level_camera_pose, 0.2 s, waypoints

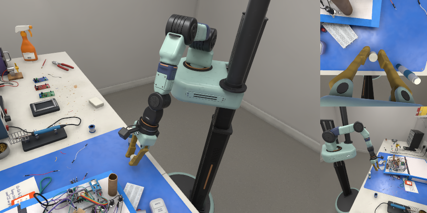R -54 526 453, -34 93 -16, -42 0 91, 20. Camera 581, 4 57 82, 100 -7 0
R486631363466593484458500591020

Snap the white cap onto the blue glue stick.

R487622371464593488469500595000
